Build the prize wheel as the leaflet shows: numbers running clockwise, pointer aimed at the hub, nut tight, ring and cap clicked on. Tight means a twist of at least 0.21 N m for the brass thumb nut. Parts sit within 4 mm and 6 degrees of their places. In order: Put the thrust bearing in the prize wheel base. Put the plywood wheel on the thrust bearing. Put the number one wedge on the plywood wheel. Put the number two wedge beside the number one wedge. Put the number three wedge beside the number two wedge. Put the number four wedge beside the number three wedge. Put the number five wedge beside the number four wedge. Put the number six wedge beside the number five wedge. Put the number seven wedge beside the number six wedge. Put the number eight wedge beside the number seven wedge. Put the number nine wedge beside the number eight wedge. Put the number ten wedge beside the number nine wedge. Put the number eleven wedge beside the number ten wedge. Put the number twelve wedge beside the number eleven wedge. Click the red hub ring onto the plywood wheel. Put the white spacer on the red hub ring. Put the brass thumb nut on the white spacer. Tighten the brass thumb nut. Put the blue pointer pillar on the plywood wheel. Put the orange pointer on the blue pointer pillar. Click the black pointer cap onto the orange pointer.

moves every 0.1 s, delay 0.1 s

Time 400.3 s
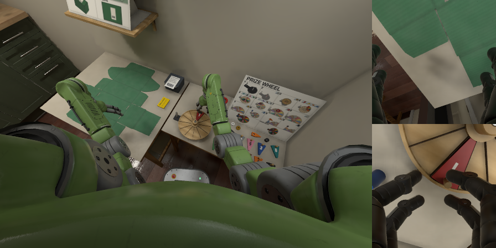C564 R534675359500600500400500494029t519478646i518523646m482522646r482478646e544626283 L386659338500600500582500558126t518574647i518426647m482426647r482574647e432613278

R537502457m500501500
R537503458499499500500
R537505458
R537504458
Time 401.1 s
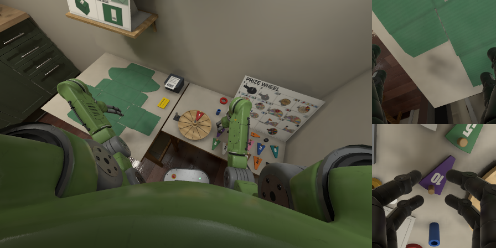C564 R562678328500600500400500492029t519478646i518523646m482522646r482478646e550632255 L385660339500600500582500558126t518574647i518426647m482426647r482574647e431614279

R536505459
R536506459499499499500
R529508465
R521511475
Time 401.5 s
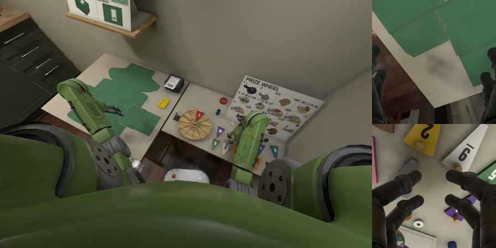C564 R577681310499600501400499491029t519478646i518522646m482522646r482478646e547632240 L385660339500600500582500558126t518574647i518426647m482426647r482574647e431614279

R512509486
R505504494
hold
hold
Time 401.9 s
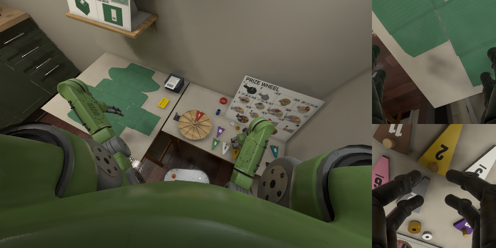C564 R580683306500600500400500491029t519478646i518522646m482522646r482478646e546632239 L385660339500600500582500558126t518574647i518426647m482426647r482574647e431614279

R500508499
R500516498t500504500i500496500m500496500r500504500
R500518498
R500514499t500504500i500496500m500496500
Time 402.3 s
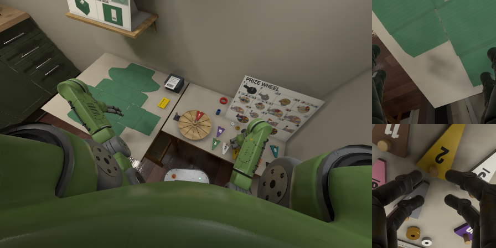C564 R580688306500600500400500491023t519481646i518520646m482520646r482480646e545634238 L386660339500600500582500558126t518574647i518426647m482426647r482574647e431614279

R500508500t500504500i500496500m500496500r500504500
Rt500504500i500496500m500496500r500504500
Rt500504500i500496500m500496500r500504500
Rt500504500i500496500m500496500r500504500
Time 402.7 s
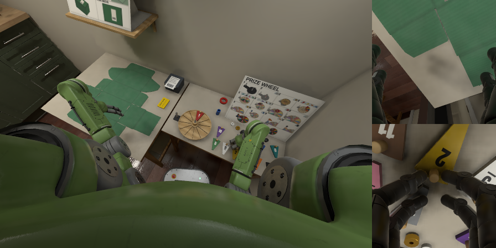C564 R580690306500600500400500491014t519486646i518515646m482515646r482485646e545634238 L386660339500600500582500558126t518574647i518426647m482426647r482574647e431614279

Rt500504500i500496500m500496500r500504500
Rt500504500i500496500m500496500r500504500
Rt499500500i500499500m500499500r500501500
Rt500504498i500493497m500494498r500505498
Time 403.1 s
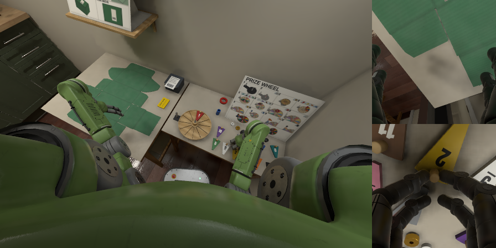C564 R580690306500600500400500491009t519488647i518514647m482511646r482489646e545634238 L385660339500600500582500558126t518574647i518426647m482426647r482574647e431614279

Rt500508496i500487494m500489495r500511495
Rt500511495i500484493m500486493r500514494
R500498499m500490495r500510495
R498488502501501500500t500511496i500484494m500490496r500509496
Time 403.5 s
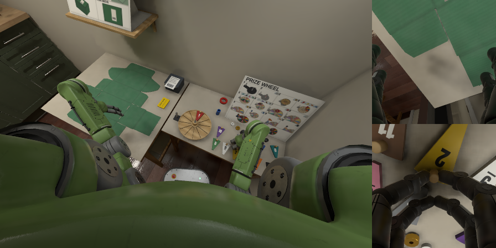C564 R580690306500600500400500491007t518489646i518512646m482506644r482494644e545634238 L386660339500600500582500558126t518574647i518426647m482426647r482574647e431614279

R495478507501503500500
R486476519501506500500
R477481530501509500500
R471487538501511499500
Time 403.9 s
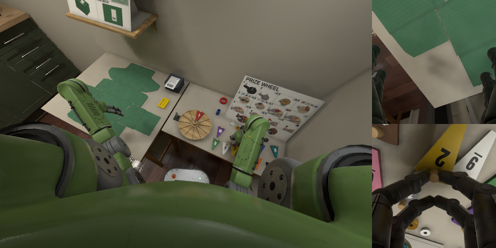C564 R574682314501600501400501499007t519489646i518512646m482505644r482494644e548633242 L386660339500600500582500558126t518574647i518426647m482426647r482574647e431614279

R470491541502512499500
R469494542502511500500
R469495541502511500500
R468495541502511500500
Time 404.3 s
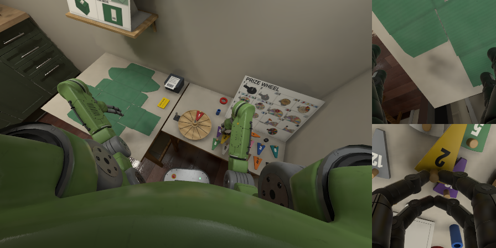C564 R563679329503600503401502513007t519489646i518512646m482505644r482494644e550634251 L386660339500600500582500558126t518574647i518426647m482426647r482574647e431614279

R469495541502511499500
R469494542502511499500
R469495542502512499500
R470496541502511500500
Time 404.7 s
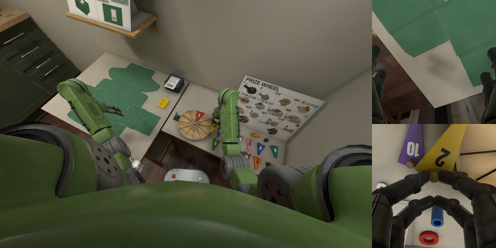C564 R548677349506600504405505531007t519489646i518512646m482505644r482494644e548632271 L386660339500600500582500558126t518574647i518426647m482426647r482574647e431614279

R472498538502510500500
R477502530502508500500
R485506520502505500500
R493505509502503500500
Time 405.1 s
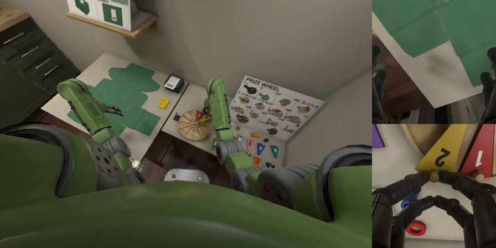C564 R539678362507600504409505542007t519489646i518512646m482505644r482494644e544628283 L386660338500600500582500558126t518574647i518426647m482426647r482574647e432614278

hold
hold
hold
hold
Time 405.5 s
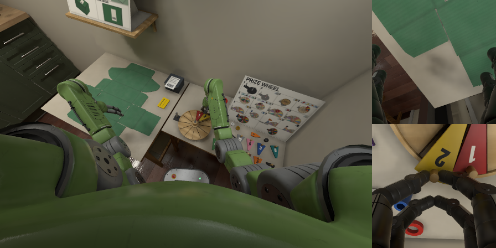C564 R538678363508600505410505543007t519489646i518512646m482505644r482494644e544628284 L386660339500600500582500558126t518574647i518426647m482426647r482574647e431614279

hold
R501500500
R502500500
hold
hold
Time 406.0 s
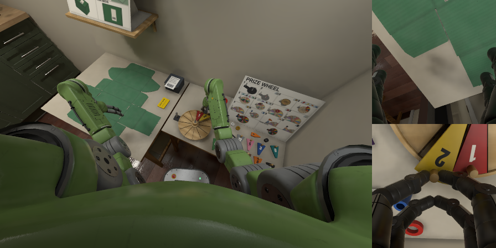C564 R538679363507600505410504543007t519489646i518512646m482505644r482494644e544628284 L386660339500600500582500558126t518574647i518426647m482426647r482574647e431614279

hold
R501501499500501500500
R500504498500503501500
R499505497
R499505497
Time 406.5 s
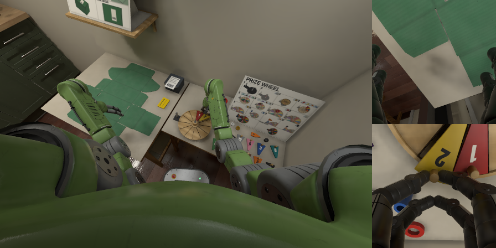C564 R538680362507600505411504545007t519489646i518512646m482505644r482494644e544629283 L386660339500600500582500558126t518574647i518426647m482426647r482574647e431614279

R497503496
R495503495499500501500
R496503496498500502500t500511495i499484493
R499503498498500504500
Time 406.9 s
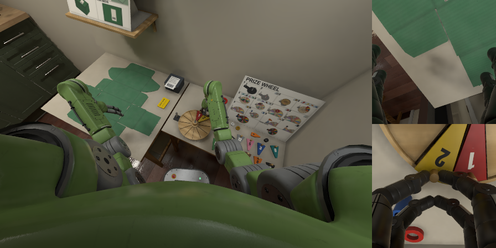C564 R536682361506600504411504545007t519489646i518512646m482505644r482494644e544629283 L386660339500600500582500558126t518574647i518426647m482426647r482574647e431614279

R502504500497500505500
R503505500496500506500
Ri499484493
Ri499484493
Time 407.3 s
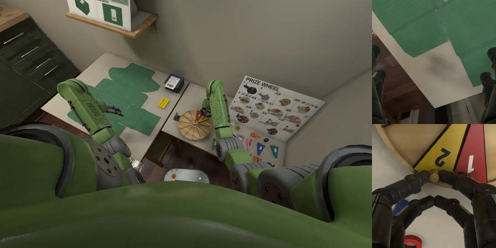C564 R537684361499600499411500545007t519489646i518512646m482505644r482494644e545629285 L386660339500600500582500558126t518574647i518426647m482426647r482574647e431614279

R501499499i499484493
Ri499484493
Rt500508497i499488495m500493497r500507497
Rt500503499i500496499m500498499r500502499
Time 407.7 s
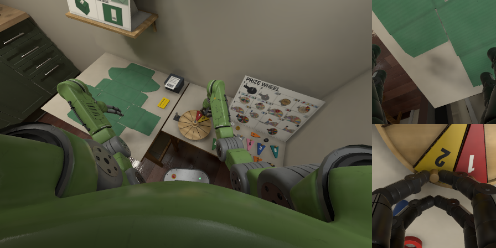C564 R537684361499600499411499545007t519489646i518512646m482505644r482494644e545629285 L386660339500600500582500558126t518574647i518426647m482426647r482574647e431614279

R500501499t500499500i500501500m500501500r500499500
Rt500499500i500501500m500501500r500499500
R501500499t500498500i500502500m500502500r500498500
Rt500498500i500502500m500502500r500498500
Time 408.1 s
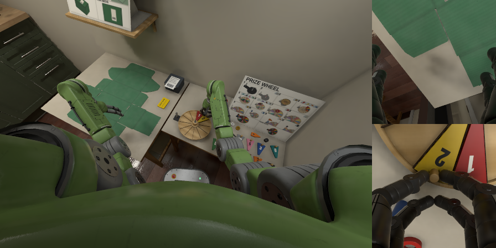C564 R537684361499600499411499545011t519487647i518514647m482507644r482492644e545629285 L386660339500600500582500558126t518574647i518426647m482426647r482574647e431614279

Rt500495499i500505499m500507500r500494500
Rt500491500i500508500m500512502r500489502
R501490499500499500500m500512502r500489502
R503477498500498500500
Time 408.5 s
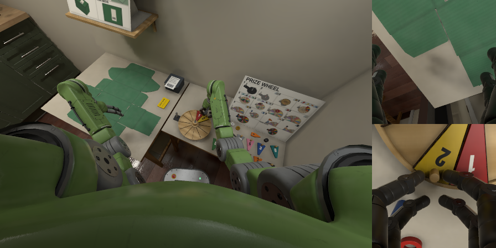C564 R537684361499600499411499545024t519480647i518520647m482516645r482484645e545629285 L386660339500600500582500558126t518574647i518426647m482426647r482574647e431614279

R515471491500495500500m500505501r500495501
R531475481500492500500
R544486474500490500500
R550496472500489500500
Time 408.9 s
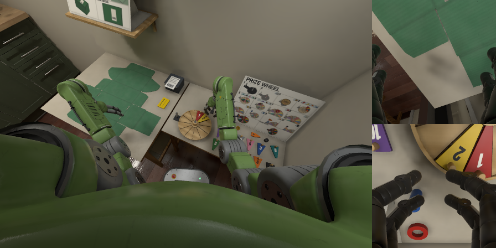C564 R547673355499600500407499536029t519478647i518522647m482522647r482478647e549628280 L386660338500600500582500558126t518574647i518426647m482426647r482574647e432614278

R551503471499489500500
R551505472499489499500
R551506471499489499500
R550506471499489499500
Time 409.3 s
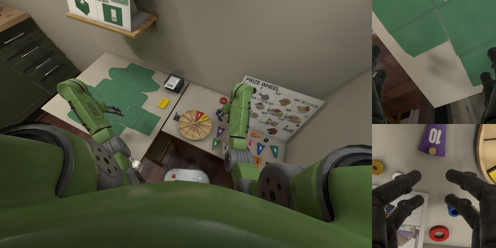C564 R568675344499600500402499521029t519477647i518522647m482522647r482478647e554630270 L385660339500600500582500558126t518574647i518426647m482426647r482574647e431614279

R550505471500489499500
R550505471500489499500
R550506470500489499500
R551506471500489499500
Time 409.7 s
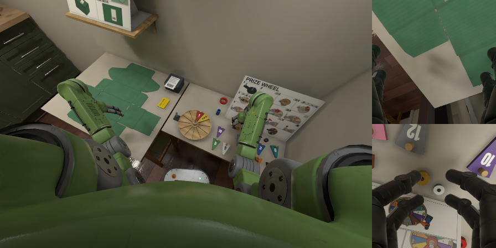C564 R585676334499600500400499507029t519477647i518522647m482522647r482478647e557630265 L385660339500600500582500558126t518574647i518426647m482426647r482574647e431614279

R550505471499489499500
R550505471499489499500
R550506471500489499500
R549507472500490499500
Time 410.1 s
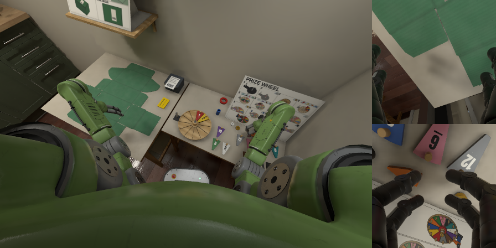C564 R608679321499600500401499489029t519477647i518522647m482522647r482478647e562630261 L385660339500600500582500558126t518574647i518426647m482426647r482574647e431614279

R540509476500492499500
R529511483500494499500
R517509490500496499500
hold
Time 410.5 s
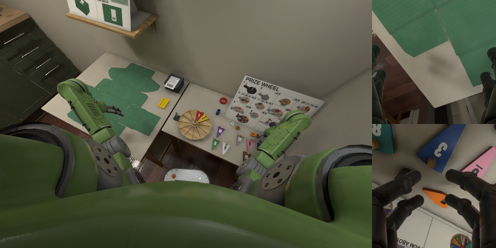C564 R621683313499600500402499480029t519477647i518522647m482522647r482478647e565630261 L385660339500600500582500558126t518574647i518426647m482426647r482574647e431614279

hold
hold
hold
hold
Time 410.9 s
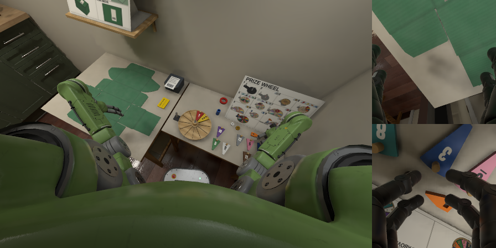C564 R621683313500600500402500480029t519477647i518522647m482522647r482478647e566630261 L385660339500600500582500558126t518574647i518426647m482426647r482574647e431614279

hold
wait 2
R498508498t500505500i500496500m500496500r500504500
R498515498t500506500i500495500m500495500r500505500
R498517498t500506500i500494500m500494500r500505500
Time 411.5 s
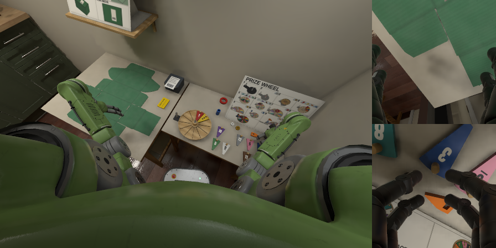C564 R621687313499600500402499480022t519481647i518520647m482520647r482481647e565631260 L385660339500600500582500558126t518574647i518426647m482426647r482574647e431614279

R500513499t500506500i500494500m500494500r500505500
R500508499t500505500i500494500m500494500r500505500
R500502499t500505500i500494500m500494500r500505500
Rt500504500i500495500m500495500r500505500
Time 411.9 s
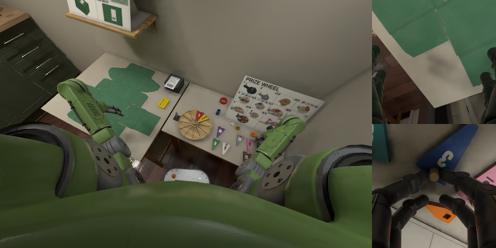C564 R621690313500600500402500480010t519488647i518513647m482513647r482486647e565632260 L385660339500600500582500558126t518574647i518426647m482426647r482574647e431614279

Rt500503499i500496499m500497499r500503499
Rt500507496i500490495m500492496r500508496
Rt500510495i500485493m500488494r500512494
R500500499i500487494r500509496
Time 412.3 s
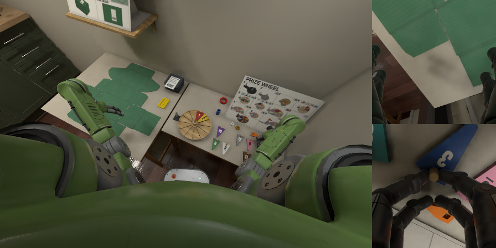C564 R621690313500600500402500480007t519489646i518512647m482506644r482493644e565632260 L385660339500600500582500558126t518574647i518426647m482426647r482574647e431614279

Rt500510495i500485493m500491495r500509496
Rt500511495i500484493
hold
R499498500m500491496
R496488501500503500500
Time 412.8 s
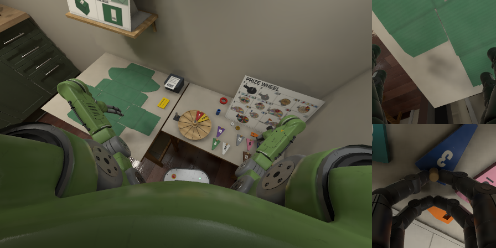C564 R621690313500600500402500480006t519489646i518512646m482505644r482493644e565632260 L385660339500600500582500558126t518574647i518426647m482426647r482574647e431614279

R490477504500506499500
R476474511501511499500
R461479517501515500500
R452486521501517500500
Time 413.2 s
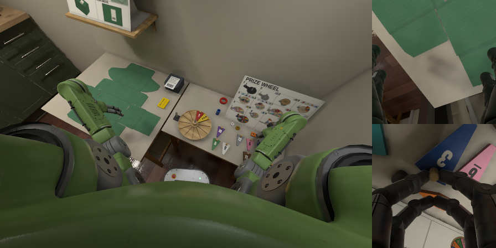C564 R616683315501600501401501488006t519489646i518512646m482505644r482493644e562631260 L385660339500600500582500558126t518574647i518426647m482426647r482574647e431614279

R450490523501518499500
R449494523501518500500
R450494523502518500500
R450494522502518500500
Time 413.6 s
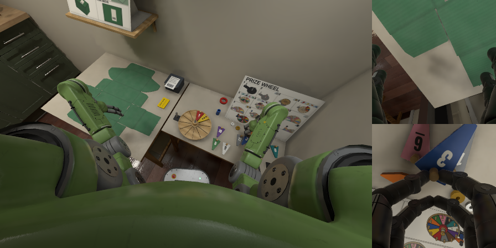C564 R596678325503600502401503513006t519489646i518512646m482505644r482493644e557632258 L386660339500600500582500558126t518574647i518426647m482426647r482574647e431614279

R449494522501518500500
R449494523501518500500
R449493524501518499500
R449494523501518499500
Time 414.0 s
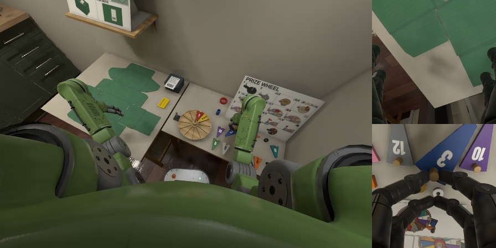C564 R572676336506600502409504541006t519489646i518512646m482505644r482493644e552633262 L385660339500600500582500558126t518574647i518426647m482426647r482574647e431614279

R450494523501518499500
R451497523501517500500
R454500522501516500500
R465508515501513500500
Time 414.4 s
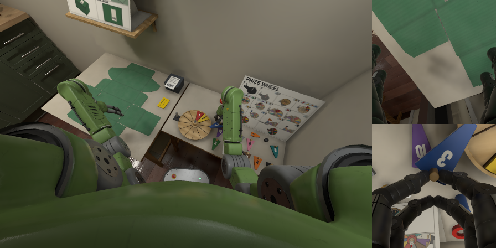C564 R554674344509600501420506560006t519489646i518512646m482505644r482493644e549632269 L386660339500600500582500558126t518574647i518426647m482426647r482574647e431614279

R479514509501509500500
R492512503
hold
R501499499501500501500
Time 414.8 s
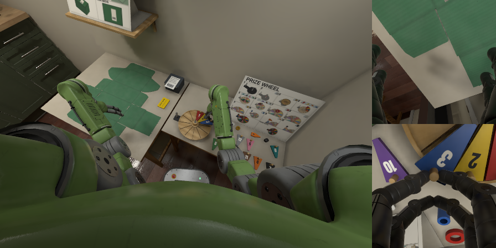C564 R544679349509600500430506571006t519489646i518512646m482505644r482493644e546633273 L386660339500600500582500558126t518574647i518426647m482426647r482574647e432614278

R501499499
hold
hold
R501502499500502500500
